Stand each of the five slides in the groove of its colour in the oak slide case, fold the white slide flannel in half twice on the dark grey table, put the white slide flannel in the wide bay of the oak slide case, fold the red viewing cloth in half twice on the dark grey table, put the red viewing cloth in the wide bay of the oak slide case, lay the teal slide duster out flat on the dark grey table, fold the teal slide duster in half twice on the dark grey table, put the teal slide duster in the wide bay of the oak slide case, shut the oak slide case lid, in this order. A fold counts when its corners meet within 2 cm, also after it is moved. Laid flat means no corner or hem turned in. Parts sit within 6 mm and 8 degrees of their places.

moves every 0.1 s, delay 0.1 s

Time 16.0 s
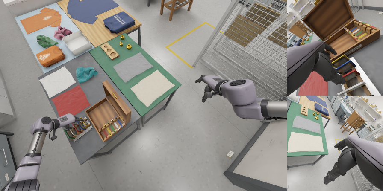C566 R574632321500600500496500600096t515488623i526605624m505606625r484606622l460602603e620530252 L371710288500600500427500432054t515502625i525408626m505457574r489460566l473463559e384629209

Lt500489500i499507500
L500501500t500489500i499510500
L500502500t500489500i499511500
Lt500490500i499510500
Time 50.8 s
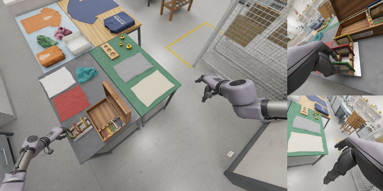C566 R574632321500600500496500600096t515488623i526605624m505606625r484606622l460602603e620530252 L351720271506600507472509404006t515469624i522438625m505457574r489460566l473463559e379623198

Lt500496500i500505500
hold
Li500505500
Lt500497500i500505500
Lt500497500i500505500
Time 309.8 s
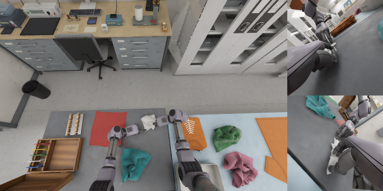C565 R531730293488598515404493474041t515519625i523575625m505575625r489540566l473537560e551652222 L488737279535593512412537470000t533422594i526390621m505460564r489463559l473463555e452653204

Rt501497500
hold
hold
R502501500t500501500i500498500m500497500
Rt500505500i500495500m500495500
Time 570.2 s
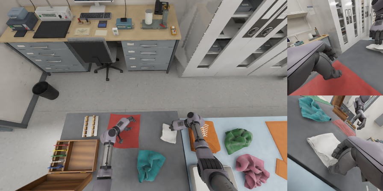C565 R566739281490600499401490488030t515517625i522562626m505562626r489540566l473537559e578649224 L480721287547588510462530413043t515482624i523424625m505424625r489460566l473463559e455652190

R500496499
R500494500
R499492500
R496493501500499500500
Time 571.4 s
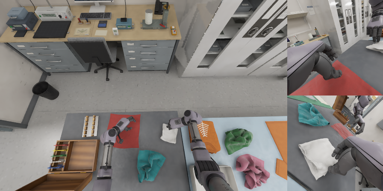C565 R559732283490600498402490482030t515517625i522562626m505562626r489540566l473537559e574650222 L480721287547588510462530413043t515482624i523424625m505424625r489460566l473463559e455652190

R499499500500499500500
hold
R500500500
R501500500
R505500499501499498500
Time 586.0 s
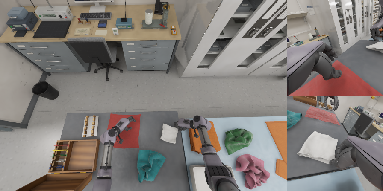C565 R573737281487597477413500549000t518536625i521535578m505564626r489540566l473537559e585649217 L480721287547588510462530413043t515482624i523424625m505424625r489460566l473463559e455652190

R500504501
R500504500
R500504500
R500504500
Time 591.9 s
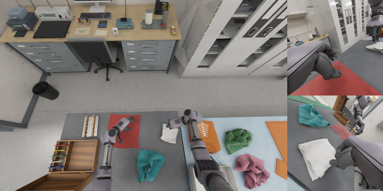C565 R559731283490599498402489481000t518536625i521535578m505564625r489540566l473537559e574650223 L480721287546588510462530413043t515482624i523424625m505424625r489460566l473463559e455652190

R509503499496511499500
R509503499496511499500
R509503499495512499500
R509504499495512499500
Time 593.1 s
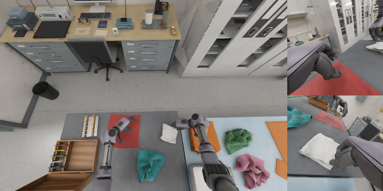C565 R570736282489598482406496533000t518536625i521535578m505565625r489540566l473537559e583649219 L480721287547588510462530413043t515482624i523424625m505424625r489460566l473463559e455652190

R509503499495511499500
R509504499496511499500
R506505499498507499500
R502505499
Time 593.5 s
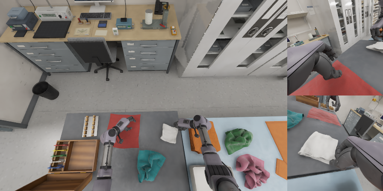C565 R574737281487597478412500548000t518536625i521535578m505565625r489540566l473537559e585649218 L480721287547588510462530413043t515482624i523424625m505424625r489460566l473463559e455652190

R499504500
R499504500
R500504500
R500503500
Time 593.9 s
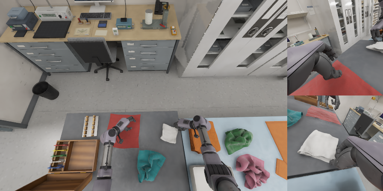C565 R574739281487597478413500548000t518536625i521535578m505565625r489540566l473537559e584648218 L480721287546588510462530413043t515482624i523424625m505424625r489460566l473463559e455652190

R500502501
R500503500
hold
hold
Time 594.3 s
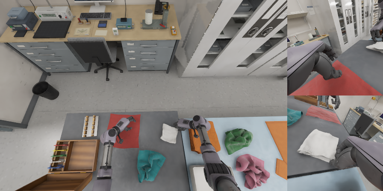C565 R574740281487597478412499548000t518536625i521535578m505563624r489540566l473537559e584648219 L480721287547588510462530413043t515482624i523424625m505424625r489460566l473463559e455652190

hold
Rm500494500
hold
Rm500494500
Rm500493499
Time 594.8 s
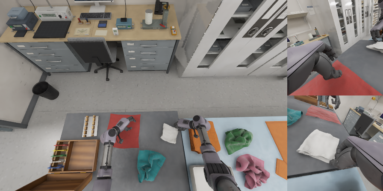C565 R574740281487597478412499548000t518536625i521535578m505558623r489540566l473537559e584648219 L480721287547588510462530413043t515482624i523424625m505424625r489460566l473463559e455652190

Rm500493498
hold
hold
Rt501505499
Rt501508498
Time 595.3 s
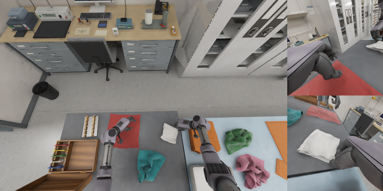C565 R574740281487597478412500548000t518537625i521535578m505550622r489540566l473537559e584648219 L480721287547588510462530413043t515482624i523424625m505424625r489460566l473463559e455652190

Rt501510497
Rt500504499
Rt500501500
hold
R500498500t500501500
R500496500
R500495500
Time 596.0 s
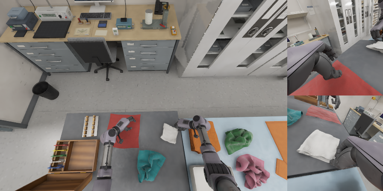C565 R574740281487597478412500548000t518537625i521535578m505550622r489540566l473537559e584648219 L480721287547588510462530413043t515482624i523424625m505424625r489460566l473463559e455652190

R500495500
R500496500
R500496499
R497496500502495500500
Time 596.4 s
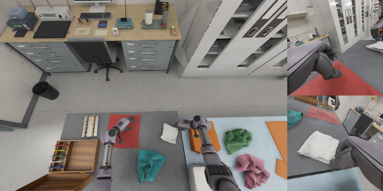C565 R574738281487597478412500548000t518537625i521535578m505550622r489540566l473537559e585649218 L480721287547588510462530413043t515482624i523424625m505424625r489460566l473463559e455652190

R493496501504491501500
R490496502504489501500
R491496501504488501500
R491497501505488501500
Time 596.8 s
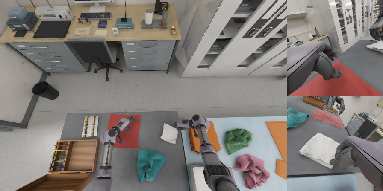C565 R571736281489598481407497536000t518537625i521535578m505550622r489540566l473537559e584649218 L480721287546588510462530413043t515482624i523424625m505424625r489460566l473463559e455652190

R491497501505489501500
R491496501504489501500
R491496501504488501500
R492497502505488501500
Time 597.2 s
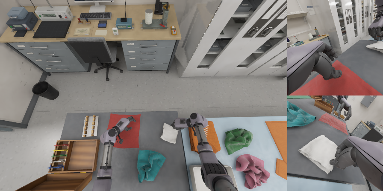C565 R567734282491599486402493520000t518537625i521535578m505550622r489540566l473537559e581649219 L480721287546588510462530413043t515482624i523424625m505424625r489460566l473463559e455652190

R491497502505489501500
R491497501504489501500
R492496500504488501500
R492496501504488501500
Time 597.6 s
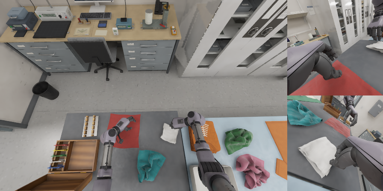C565 R563733283491599492400491502000t518537625i521535578m505550622r489540566l473537559e578650221 L480721287546588510462530413043t515482624i523424625m505424625r489460566l473463559e455652190

R492497501504489501500
R491497501505489501500
R492496501504490501500
R495498501502493501500
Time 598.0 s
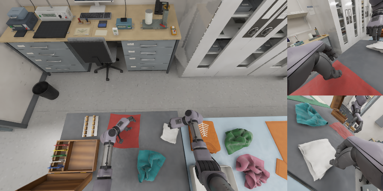C565 R560732283490599497402490484000t518537625i521535578m505550622r489540566l473537559e575650222 L480721287546588510462530413043t515482624i523424625m505424625r489460566l473463559e455652190

hold
hold
hold
hold
R501500499t497495499i499497512m500511504
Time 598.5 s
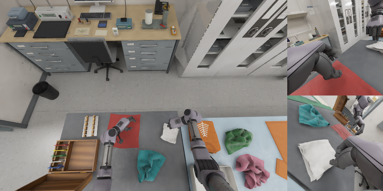C565 R559731284490599498403489480000t518537625i521535578m505550622r489540566l473537559e574650223 L480721287547588510462530413043t515482624i523424625m505424625r489460566l473463559e455652190

R502501498501499499500t497492500i500515540m500515504
R502501497501497499500t498491499i502530544m500516502
R502501496500497499500t500493499i502533530m500513500
R503502497500497498500t500492499i502523508m500509500
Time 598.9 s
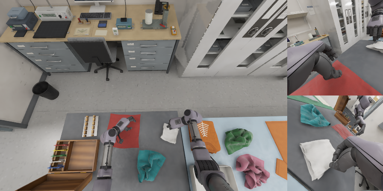C565 R560732283491600498403490478013t515528625i521548616m505564625r489540566l473537559e574650222 L480721287547588510462530413043t515482624i523424625m505424625r489460566l473463559e455652190

R503502496500497498500t500494500i501513503
R502502496501497499500
R503502496501497499500
R504502496500497498500
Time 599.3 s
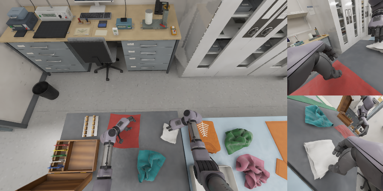C565 R561732281493600498404493474038t515520624i523573625m505573625r489540566l473537559e574651222 L480721287546588510462530413043t515482624i523424625m505424625r489460566l473463559e455652190

R503501496500497498500
R503502496500496499500
R503502496501496499500
R503502497501497498500
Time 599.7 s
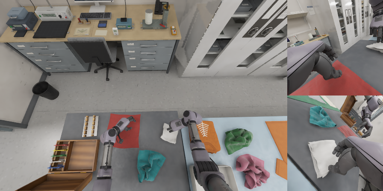C565 R562733279495600498405495469039t515520624i523573625m505573625r489540566l473537559e573651221 L480721287546588510462530413043t515482624i523424625m505424625r489460566l473463559e455652190

R503502496500497498500
R503502496500497499500
R502501497500497499500
R502501497500498499500
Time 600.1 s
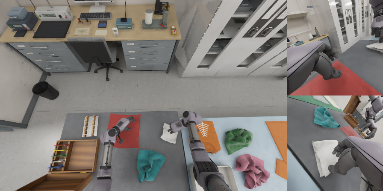C565 R564734278497600499407497464039t515520624i523573625m505573625r489540566l473537559e573651221 L480721287546588510462530413043t515482624i523424625m505424625r489460566l473463559e455652190

R501501498500498499500
hold
R500500499
hold
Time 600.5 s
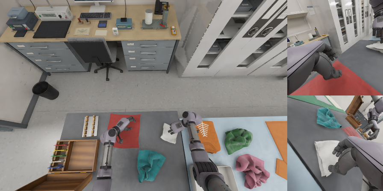C565 R564734277498600499408498462039t515520624i523573625m505573625r489540566l473537559e573651220 L480721287547588510462530413043t515482624i523424625m505424625r489460566l473463559e455652190

hold
R500503500
R500506500
R500507501500500501500
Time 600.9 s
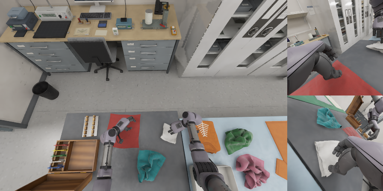C565 R564735277499600499408498462039t515520624i523573625m505573625r489540566l473537559e572651220 L480721287547588510462530413043t515482624i523424625m505424625r489460566l473463559e455652190

R500506501
R500506501500500501500
R499506500
R500505500
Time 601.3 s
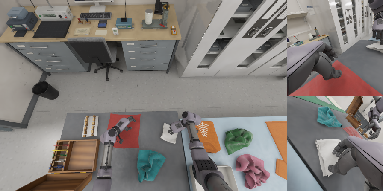C565 R564738277497600499408497462039t515520624i523573625m505573625r489540566l473537559e572651223 L480721287547588510462530413043t515482624i523424625m505424625r489460566l473463559e455652190

R500505500
R500505500
R500504500
R499504499
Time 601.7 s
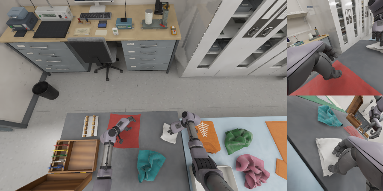C565 R564739277497600499408497462038t516521624i523573625m505573625r489540566l473537559e572650224 L480721287547588510462530413043t515482624i523424625m505424625r489460566l473463559e455652190

hold
hold
Rt499503500i500497500m500497500
Rt499504500i500495500m500495500
hold
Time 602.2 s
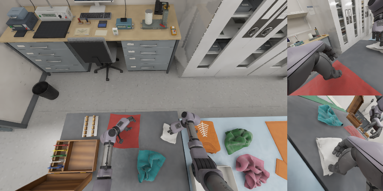C565 R565740277498600499408498462036t516522624i523573625m505572625r489540566l473537559e572650224 L480722287547588510462530413043t515482624i523424625m505424625r489460566l473463559e455652190

Rt499504500i500496500m500496500
hold
hold
Rt500499500
Rt501509499i500495499m500496499r500500498l500500499
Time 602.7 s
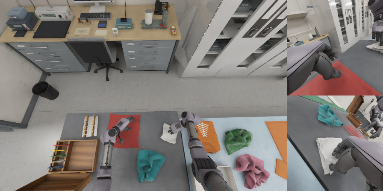C565 R565740277498600499408498462027t515524624i522567625m505567625r489540566l473537559e572650224 L480722287547588510462530413043t515482624i523424625m505424625r489460566l473463559e455652190

Rt502519496i499490498m500491497r500500497l500500497
Rt502525492i499488496m500489495r500500497
Rt502516495i499492498m500492497r500500497l500500498
Rt500502500i500498500m500497500r500500497l500500498
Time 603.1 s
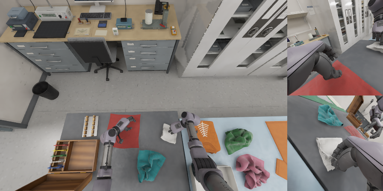C565 R564740277497600499408497462000t516543619i521557623m505557621r489540563l473537557e572650225 L480721287546588510462530413043t515482624i523424625m505424625r489460566l473463559e455652190

Rt500496502i500500501m500500502r500500497l500500498
Rt499495502r500500497l500500498
Rt499495502i500500501m500500501r500501497l500501498
Rt499495502i500501501m500501501
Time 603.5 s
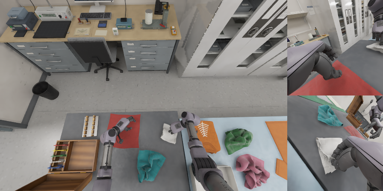C565 R564740277497600499408497462002t516540621i521557624m505557623r489540559l473538554e572650225 L480721287547588510462530413043t515482624i523424625m505424625r489460566l473463559e455652190

Rt499495502r500501500l500501499
Rt499495502m500501501r500500502l500500501
Rr500500503l500500502
Rt500494502i500503501m500502501l500500502
Rt499489502i501509501m500508501r500500503l500500503
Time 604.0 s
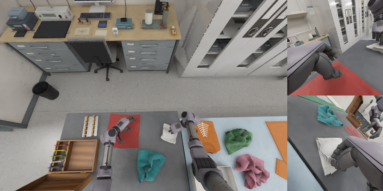C565 R564740277497600499408497462005t516538623i521557624m505557624r488541560l473538554e572650225 L480721287547588510462530413043t515482624i523424625m505424625r489460566l473463559e455652190

Rt499483502i501515501m500515501r500499505l500499504
Rt499482502i501515501m500515501r500499505l500499504
Rt500483501i501512500m500512500
Rt500484501i501508500m500507500
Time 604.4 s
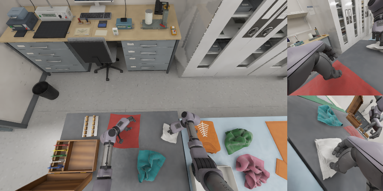C565 R564740277497600499408497462030t515527624i523572626m505572625r489540566l473538559e572650225 L480721287547588510462530413043t515482624i523424625m505424625r489460566l473463559e455652190

Rt500485501i500504500m500505500
Rt500487501i500501500m500501500
Rt500489501i500498500m500499500
Rt500496501i500499500m500500501
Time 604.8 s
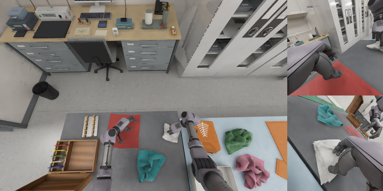C565 R564740277497600499408497462045t515517624i523577625m505577625r489540566l473538559e572650224 L480721287547588510462530413043t515482624i523424625m505424625r489460566l473463559e455652190

Rt500508500i500497500m500498500r500500499l500500499
Rt501517497i500494499m500494498r500500497l500500497
Rt501521496i499492499m500492498
Rt501513498r500500497l500500497
